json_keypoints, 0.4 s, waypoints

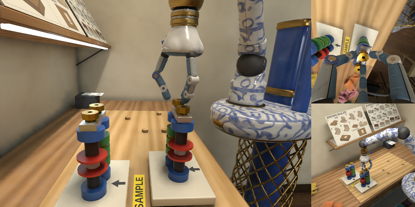R 510 222 216, 0 0 -100, -87 49 0, 37, tips 0 -27 147, 23 13 146, -24 13 147. Base. Camera 713 600 300, -35 -91 -25, -94 35 4
{"arm": {"points": [509.6, 222.4, 335.9, 534.9, 208.1, 215.9, 484.7, 236.0, 215.8], "thumb": [0.0, -27.0, 146.9], "index": [22.7, 13.0, 146.1], "middle": [-23.5, 13.3, 146.5]}, "base": [0.0, 0.0, 0.000]}

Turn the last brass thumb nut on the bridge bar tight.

{"arm": {"points": [509.8, 222.7, 325.9, 535.2, 224.6, 205.9, 485.0, 220.0, 205.8], "thumb": [0.0, -23.0, 145.9], "index": [20.7, 11.5, 146.1], "middle": [-20.5, 11.8, 146.0]}, "base": [-0.1, -0.1, 0.000]}
